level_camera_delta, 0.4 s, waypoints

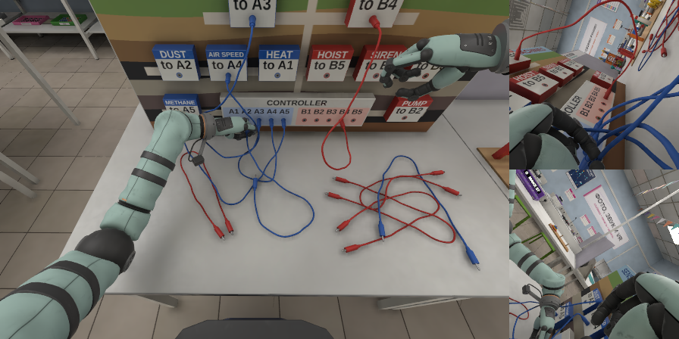R 208 199 300, -43 86 28, -87 -47 12, 7, tips 15 26 90, 15 54 91, 5 36 62. L -18 440 447, 45 80 40, -85 53 -10, 0, tips 13 -32 90, 17 -45 92, 5 -38 53. Base. Head 0 41. Camera 507, 0 80 60, 100 0 0

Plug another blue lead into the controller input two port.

R500500500500500500499t500500500i500500500m500500500 L501498500501500500500t502495498i500505497m500500500 B500500500 E501500
